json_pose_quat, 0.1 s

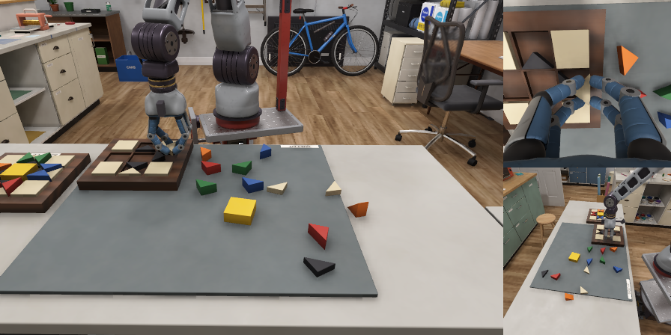R 626 -241 70, -5 2 -100, 27 96 1, 5, tips 19 -11 146, 18 11 146, -18 10 146, -18 -11 146. Camera 1404 -242 443, -83 22 -50, 26 97 0
{"arm": {"position": [0.626, -0.241, 0.070], "rotation": [0.028, -0.135, -0.990, -0.007], "gripper": 0.005, "thumb": [0.019, -0.011, 0.146], "index": [0.018, 0.011, 0.146], "middle": [-0.018, 0.010, 0.146], "ring": [-0.018, -0.011, 0.146]}}

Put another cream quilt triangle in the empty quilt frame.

{"arm": {"position": [0.626, -0.243, 0.068], "rotation": [0.028, -0.134, -0.991, -0.004], "gripper": 0.000, "thumb": [0.017, -0.004, 0.143], "index": [0.019, 0.000, 0.142], "middle": [-0.017, -0.001, 0.142], "ring": [-0.017, 0.001, 0.141]}}
